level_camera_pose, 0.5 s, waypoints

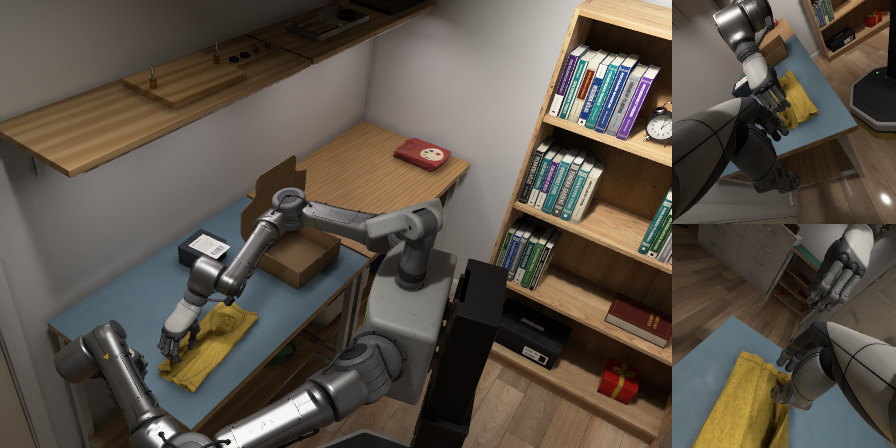R -279 1298 1091, 0 100 0, -59 0 -81, 32, tips 15 27 134, 24 75 136, 6 75 135, -12 76 131. L -375 1237 921, 0 100 0, -38 0 -93, 61, tips 12 -13 134, 25 -89 135, 7 -89 135, -12 -90 131. Base. Camera 2161, 6 60 80, 99 -10 0
R430825523500600500441500419032t500500500i500500500m500500500r500500500 L406809480500600500462500407061t500500500i500500500m500500500r500500500 B500500500

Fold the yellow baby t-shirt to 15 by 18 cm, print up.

R428829518500600500452500412032i500499500 L406810480500600500454500411064t500501500i500499500m500499500r500499500
